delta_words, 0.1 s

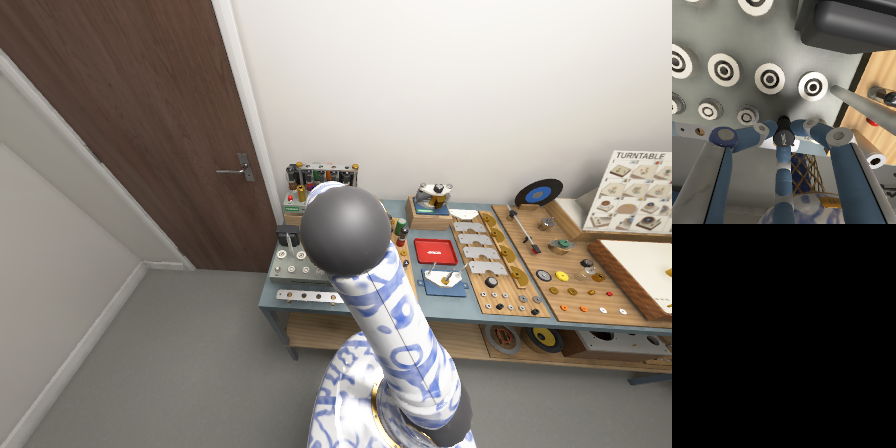R -4 656 397, 0 100 1, 92 0 -40, 18, tips 0 -17 145, 15 8 146, -15 8 146. Base. Head 3 48. Camera 1613, 0 74 67, 100 0 0

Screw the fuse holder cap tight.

R right 1 up 2 tipaway 0 close 15t500510495i487494493m513493493 B500500500
